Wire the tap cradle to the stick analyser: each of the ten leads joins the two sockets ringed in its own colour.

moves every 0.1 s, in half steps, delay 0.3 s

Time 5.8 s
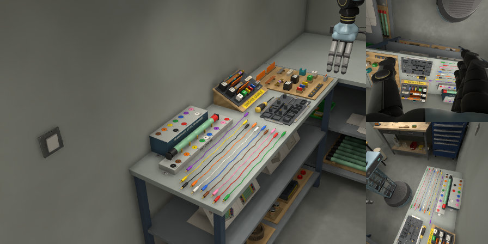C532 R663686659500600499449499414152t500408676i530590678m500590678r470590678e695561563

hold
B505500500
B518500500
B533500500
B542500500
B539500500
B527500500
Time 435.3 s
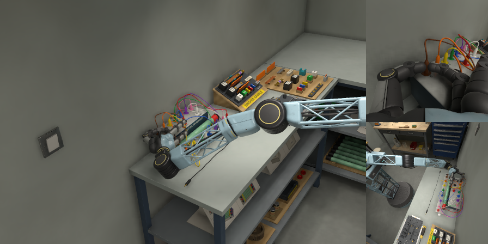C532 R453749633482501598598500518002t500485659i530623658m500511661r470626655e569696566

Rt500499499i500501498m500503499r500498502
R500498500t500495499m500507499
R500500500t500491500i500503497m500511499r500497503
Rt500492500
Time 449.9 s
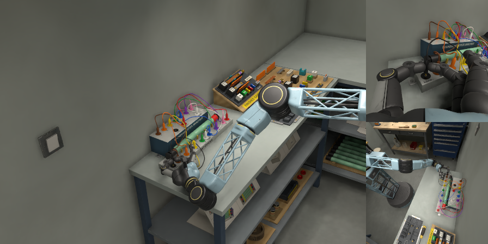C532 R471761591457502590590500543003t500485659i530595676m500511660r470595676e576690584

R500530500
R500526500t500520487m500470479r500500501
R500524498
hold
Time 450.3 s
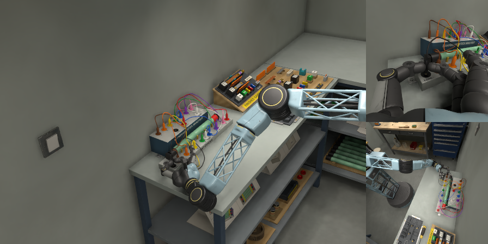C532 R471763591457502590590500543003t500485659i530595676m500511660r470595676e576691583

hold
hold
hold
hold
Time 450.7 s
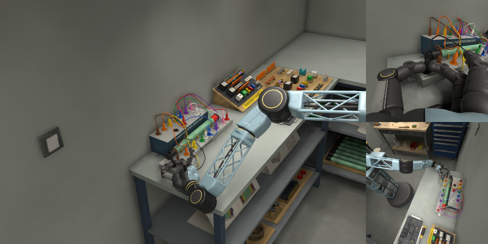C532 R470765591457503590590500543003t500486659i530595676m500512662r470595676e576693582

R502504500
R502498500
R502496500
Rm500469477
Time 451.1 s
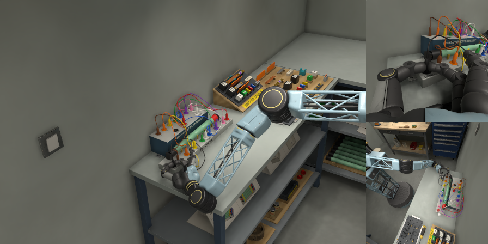C532 R470765591457503590590500543003t500486659i530595676m500512662r470595676e576693582

hold
hold
Rt500476512m500469476
Rt500475509
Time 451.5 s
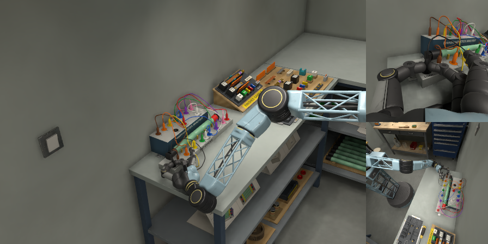C532 R470765591457503590590500543003t500485659i530595676m500511662r470595676e576693582

Rt500472510
Rt500475505
R487498487t500480500
R487498485t500488499
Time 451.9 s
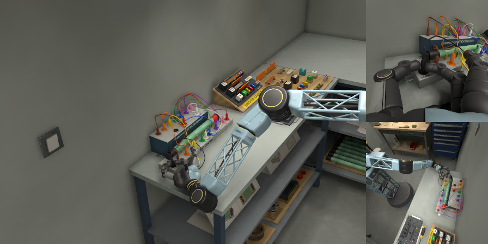C532 R472765593458503591591500542011t500468667i530595676m500503658r470595677e576693583

Rt500496498
Rt500501498
Rt500503498
R487498487
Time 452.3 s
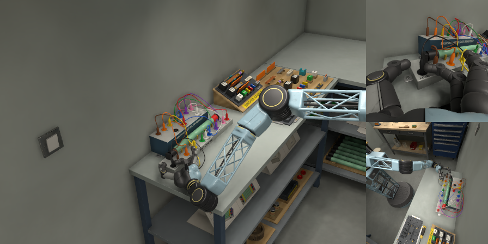C532 R472765593458502591591499542031t500448668i530595676m500503657r470595677e576692584

Rt500502498
R489498489
Rt500510495i500530481m500498500r500530480
Rt500516492m500502502
Rt500518493
R492496495t500516496m500498499
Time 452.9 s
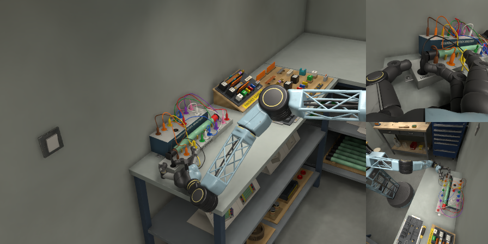C532 R472765593457502590590499543028t500451665i530596676m500503658r470596676e576692584

R496492502m500497498
R498482502t500507500
R500468500t500502500
R500454498t500506499m500511498
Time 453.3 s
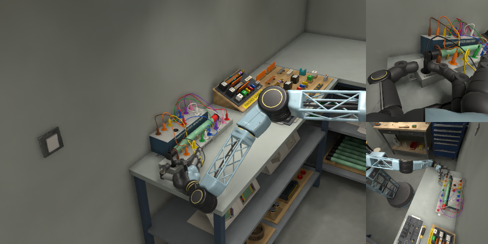C532 R471764591457503590590500543016t500470658i530624658m500510662r470624657e576692582

R500448496t500504499m500514498
R501446494m500511499
R503448494m500503501e505468512
R501466492e503486508
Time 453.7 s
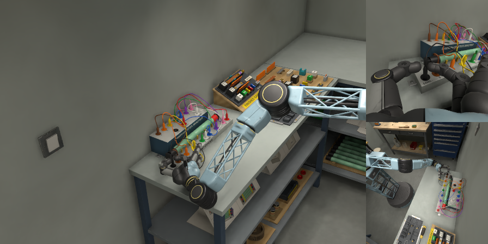C532 R471758591457503590590500543014t500476658i530624657m500514660r470625657e576688584

Re500494500
Rm500499500
hold
hold
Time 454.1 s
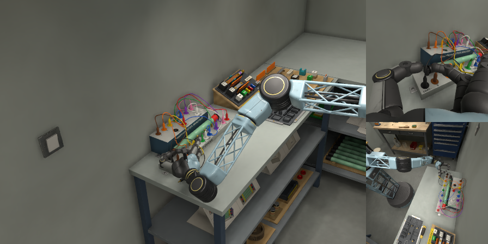C532 R471749590457503590590500543019t500478657i530624657m500520660r470625657e577682586

hold
Rr500494505
Rr500484512
Rr500484512
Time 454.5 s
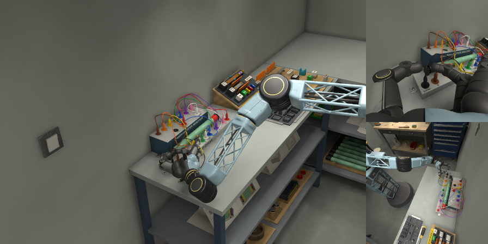C532 R471749590457503590590500543018t500478657i530624657m500520660r470625657e577682586

Rr500483511
Rr500483510
Rr500485508
Rr500488505
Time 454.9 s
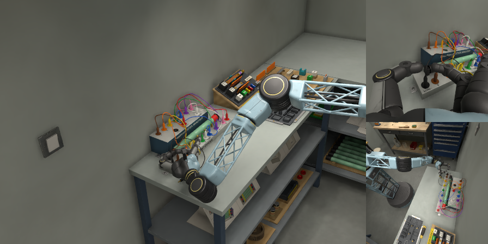C532 R471749590457502590590500543018t500478657i530624657m500520660r470610668e577682586

hold
Rr500494502
Rr500493502
Rr500493502
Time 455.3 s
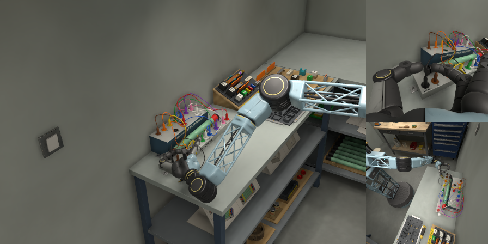C532 R471749590457503590590500543018t500478657i530624657m500520660r470593677e577682586

Rr500494501
Rr500495501
Rr500495500
Rr500495500
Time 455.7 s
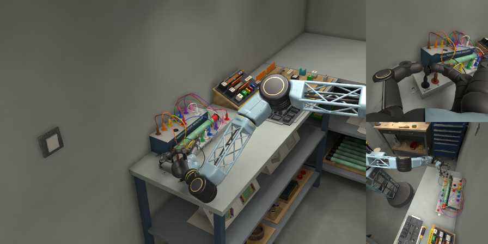C532 R471749590457503590590500543018t500478657i530624657m500520660r470585679e577682586

Rr500495500
R502500500m500499500r500508498
R506502497494500499500r500540484
R511508489484500497500r500544479
R513510485470502493500r500526485
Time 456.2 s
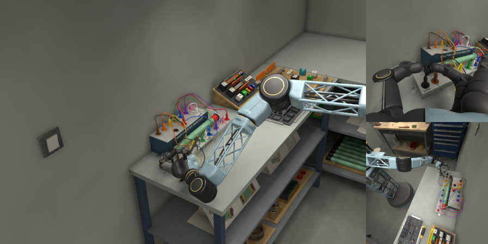C532 R471749590457502590590500543018t500478657i530624657m500520660r470577680e577682586

R513508485457504492500r500508493
R513506487447504491500
R513506489444506493500t500501500r500506495
R511506489444508493500
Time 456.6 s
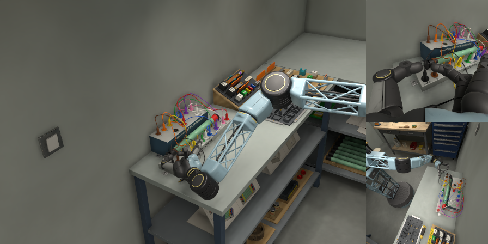C532 R473751587458516589591503542017t500478658i530624657m500519660r470616664e578681589

R511508489444510493500e538516550
R511506487444512495500r500505495
R513506489446516497500r500505496
R511506489448518497500
